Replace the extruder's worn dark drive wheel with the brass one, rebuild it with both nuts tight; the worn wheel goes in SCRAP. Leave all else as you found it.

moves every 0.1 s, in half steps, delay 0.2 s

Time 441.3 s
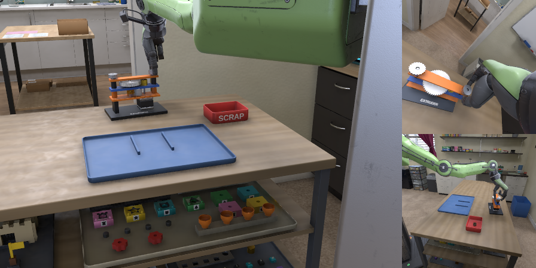C521 R461564556517598494470511595019t515523624i516570625m506544567r490541559e505518477

R499506488538420461500t500505500i500494500
R500506487543430468500t500504501i500499500m500500501r500500501
R502506489535450476500t500503500
R501502492519474488500t500500499i501494499
R499498498498504501500t500504499i501488498m500500499r500500498
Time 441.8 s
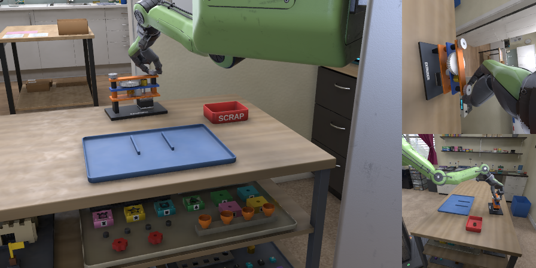C521 R460564555538579548414511550014t515528624i515568626m506544574r490541566e514533470

R499498506477530512500t501508498i502483496m500500497r500500497
R499496508466548521500t501511497i503481495m500500497r500500497
R502494509463562528500i503483495m500500497r500500497
R504494509462572533500t502513496i503483495m500500497r500500497
R506496511466580538500m500500497r500500497
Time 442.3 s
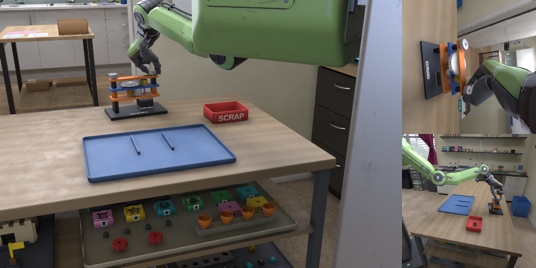C521 R460564555539585535421511560011t515529624i515566626m506544571r490540563e509527473

R508496507474584542500m500500497r500500497
R508496504482588543500i502485496m500500497r500501497
R510498503490588543500
R510498500495588544500m500500497r500501498
R510498497502584543500t503510498i501490498m500500497r500501498
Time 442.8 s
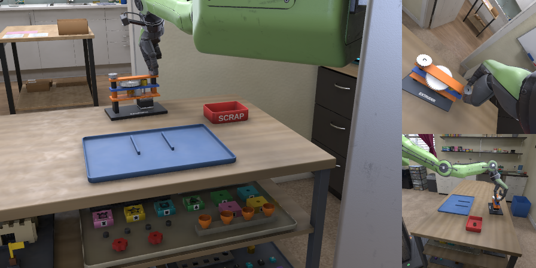C521 R461564556510599491480511597011t514529624i516564626m506544567r490541558e505518477

R509500496510576543500t503509498i500492498
R508502494515566544500t503508498i500494498m500501499r500501499
R508502494518552544500t503508498i500493498
R506502495516536535500t502504499i501496499
R503500498510518520500t500501500i501500500m500499500
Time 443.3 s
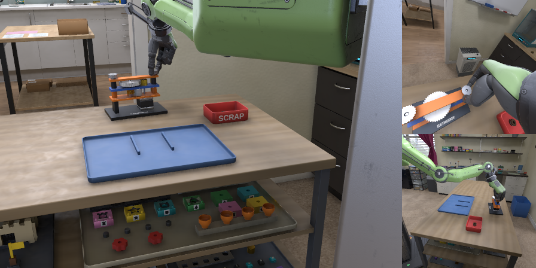C521 R461564555469595502540511591011t514528624i515564626m507544563r490542556e514527474

R497500502498494494500t500499500i500502500r500499500
R492498506482468466500t500498500i500503500
R489496508478444451500t500497500i500504500
R488498507483426448500t501494500i500507500m500500503r500499503
R490498503490414450500t501496500m500500506r500499505
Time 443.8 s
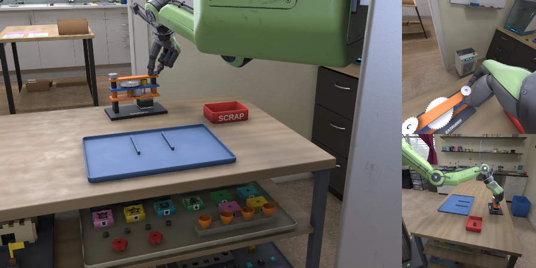C521 R461564556469595502540511591015t514525624i515566626m507544563r490542556e512525475

R492498499497404450500t501499500i500503500m500499507r500499505
R491498494507402450500m500500506r500499506
R491502492516402451500m500500505r500500505
R493504490525406454500t500506500i499495500r500500504
R496504488533412458500t500505500
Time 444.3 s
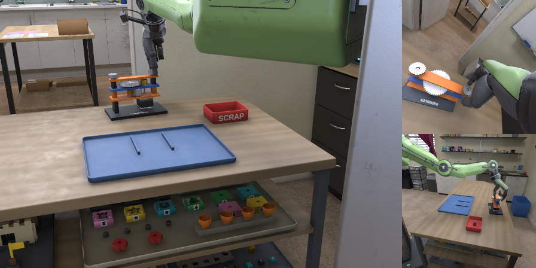C521 R460564555522598497462511592021t515522624i516572626m507543571r490540563e505519476

R498504487538420461500t500505500i500494500
R500506487542430466500t500504500i500498500
R502506489535450476500t500501500i500496499
R501502494519474488500t500504499i501491498m500500499r500500499
R499500498t501509497i502486496m500500497r500500497
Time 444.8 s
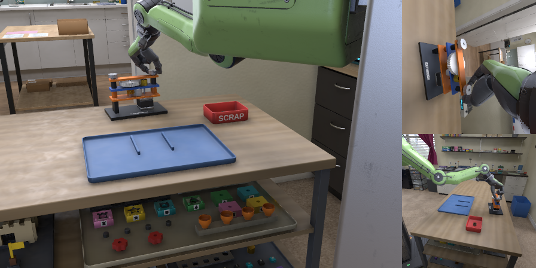C521 R460564555538579548414512550013t515528624i515569626m507543574r490540566e513533470

Rt501511496i503483495
R500500497500500500500m500500497r500500497
Rt501511497m500500497r500500497
Rm500500497
R499498498491512504500m500500497r500500497
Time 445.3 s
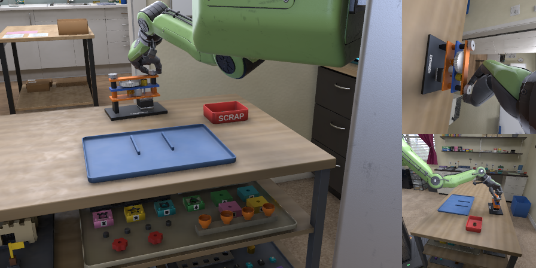C521 R460565555536572559409512540010t515530623i515567625m507543570r490540562e517536468

R498496501475532514500m500500497r500501497
R499494506464550522500
R499494508462562529500i502485496m500500497r500501497
R502494509464572535500
R504494509468578537500t503513497m500501498r500501498
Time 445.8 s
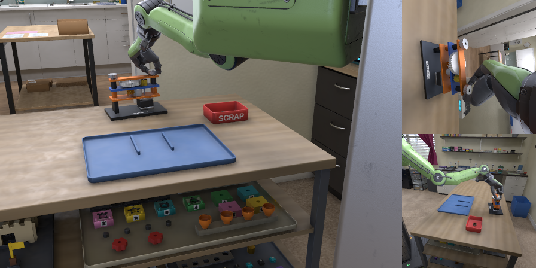C521 R460565555539583540418512556010t515530624i515566625m507543566r490541558e511530471

R508496507474584539500
R509496506482586543500
R510498503490588543500t502511497i501489497m500501499r500501500
R510498500497588542500t502510497i501491498
R510500497504584545500t502506498i501495499
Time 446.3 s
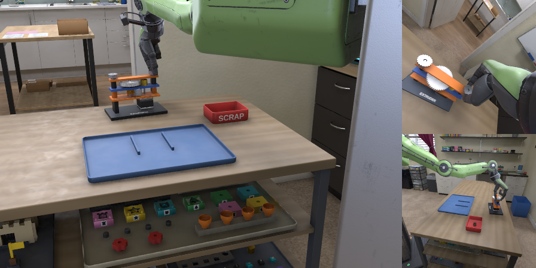C521 R460564556515599492473512596011t515529624i515565625m507544563r490542556e505517477

R511500494510576543500m500500501r500500501
R511500494515564544500
R510502493518552544500m500500502r500499501
R508502494516536535500t501503500i500498500m500500501
R503500498509516518500t500501500i500501500m500500499r500500499
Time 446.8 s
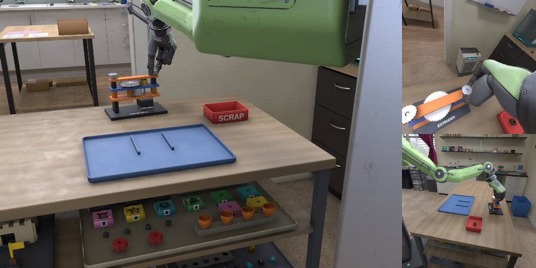C521 R461564555465594506544511589012t515528624i515565625m507545563r490543557e517531473

R495500504498494494500t500499500i500502500
R490498507483468468500t500498500i500504500
R489496508478444451500t500497500i500505500
R488498507483426448500
R490498503490414450500t500498500m500500501r500500501
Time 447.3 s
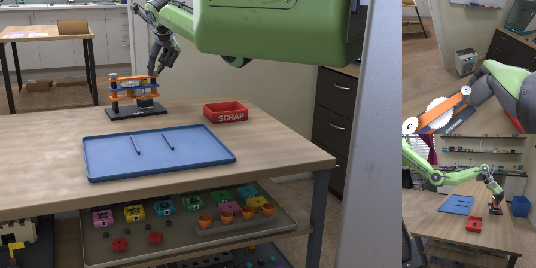C521 R462564555464593507545511589015t515526624i515567625m507545563r490543556e515529474

R492498499497406450500t501498500m500499505r500499505
R492500496506402451500m500498507r500497506
R490502493516400451500m499498508r500498507
R490502490525404454500t500505500i500496500m499500507r500499506
R496504488535412456500t500505500
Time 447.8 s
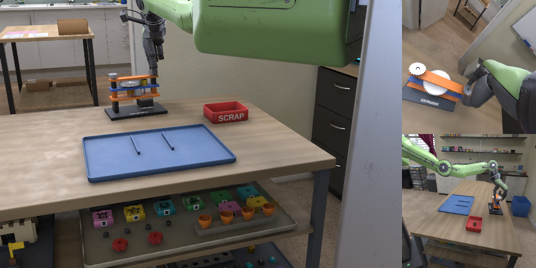C521 R461564555516598493471512595019t515523624i515571625m507544567r490541560e505518477

R500504487538420461500
R500506487542430466500t500504500i499500500
R502506489535450476500t500501499i500496499
R500502493519474488500t500505498i501492498m500500498r500500498
R500498500498502501500t500510497i502486496m500500497r500500497
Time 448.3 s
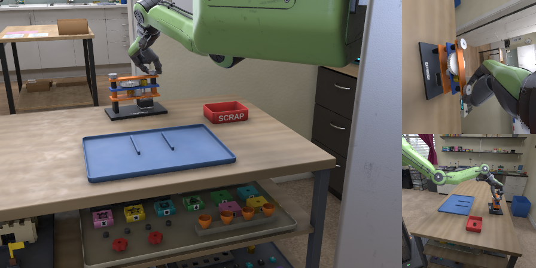C521 R460565554538577552412512546013t515529624i515570626m506543574r490540566e516535469

R499498506477530512500t501511497i502485496m500500497
R499496508466550521500m500500497r500500497
R500494510463562528500m500500497r500500497
R503494510465570534500m500500497
R504496509470576537500t501507499i501492499m500500497r500501497
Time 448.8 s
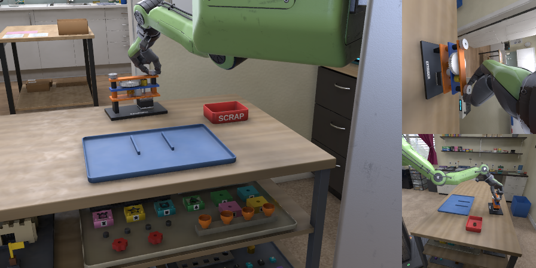C521 R460565555539586534421512561010t515530623i515567625m506544570r490540562e508527473

R506496508476582541500i501493499m500500497
R509496506482588543500t502508498m500500497r500501497
R511498504490588543500t503510497i501491498m500500497r500501497
R511498502497586542500
R512500499502582543500t503511497m500501498r500501499
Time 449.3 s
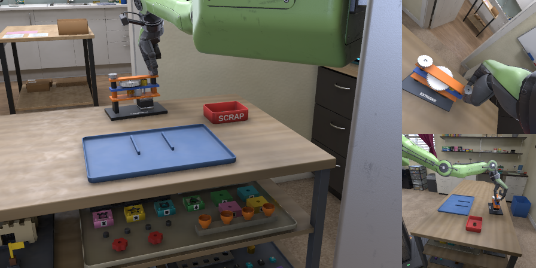C521 R460564555515599492473511596011t514530624i516566625m506544566r490541558e505518477

R512500496510576543500t503512497r500501499
R511500494515566544500t503513497i500491498m500501499
R510502493518552544500t504514496i501489497
R506502495516536535500t502507499i501495499
R502502499510516520500t500499500i501501500
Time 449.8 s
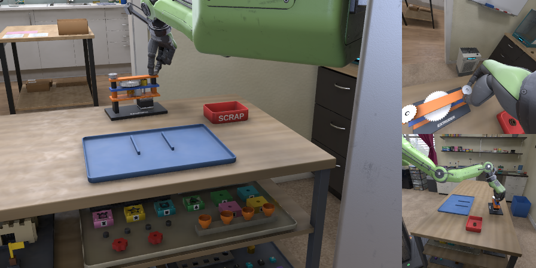C521 R461564555469595502540511591011t514529624i516565625m506545563r490543556e514527474

R495500504498494494500t500498500i500503500
R492498509483468468500t500497500i500504500
R489496508478444451500t501497499i500505500
R488496507482426449500i500503500
R490498503490414450500t501498500m500499502r500499502
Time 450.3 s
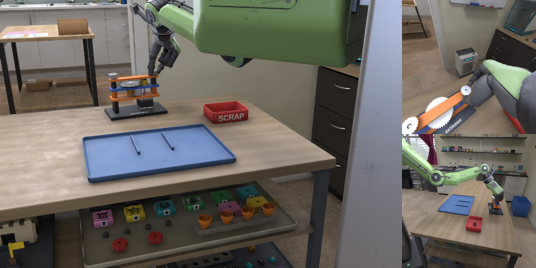C521 R462564555464593507545511589015t514526624i516567625m506545563r490543555e515529474

R492498499498406451500t500498501m500499506r500498506
R492500496508400451500t500498501i499501500r500497507
R491500492516400451500m500500506r500498506
R492502489525406454500t500505500i499497500m500500507r500499505
R494504489533412458500
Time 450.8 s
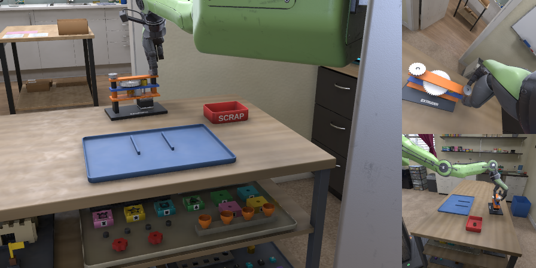C521 R461564555516598494470511595019t514523624i516570625m506544567r490541561e505518477

R499506488538420461500t500505500
R500506487542430466500t500504500i500496500
R502506489535450476500t501500500i500499500
R501502494519476488500t501504499i501494499m500500499r500501499
R500500497505492496500t501509497i502488497m500500497r500500497
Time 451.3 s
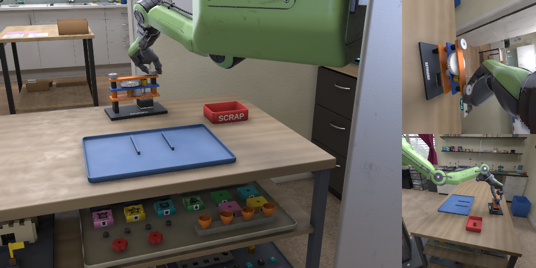C521 R460564555538579548414512550013t515528624i515569625m506543574r490540566e513533470

Rt501512496i502485496
R500500497500500500500i502486496m500500497r500500497
Rt501511497i502485496m500500497r500500497
Rm500500497
R497498500491512504500m500500497r500501497
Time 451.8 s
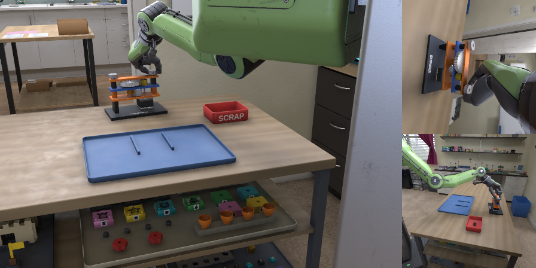C521 R460565555536572559409512540010t515531623i515568625m506544571r490540562e517536468

R497496502475532514500m500500497r500501497
R496496505467548522500
R497496510463560528500i502486497m500500497r500501498
R503496510462570533500t502510497i502490497m500500497r500501498
R506496511469578538500t503507498i501495499
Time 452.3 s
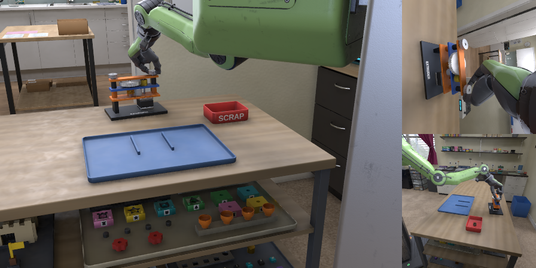C521 R460565555539583540418511556010t514531624i515567625m507544566r490541558e511530471

R509496508476584541500t503506499i501497500m500501499r500501500
R509496506482586543500i500497500m500501500
R511498504490588543500t504506499m500501501r500500501
R508498501497588542500t504507499i500495499
R508498497505582544500t505509498i501494499
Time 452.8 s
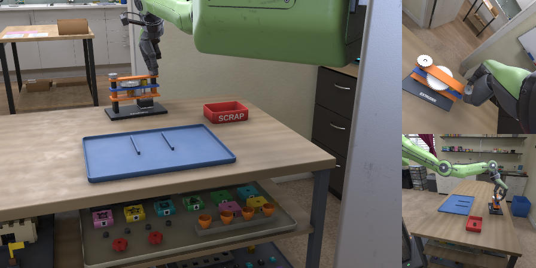C521 R460565555515599492473511596011t513530624i516567625m507544564r490543557e505518477

R509500496511576544500t504510497i501493498m500500499r500500499
R508502494515566544500t504512497i501492498r500501499
R508502494518552544500t506513496i501491497
R504502495518534534500t503506499i500496499
R499500498510516520500t501500500i500501500m500500501r500499501
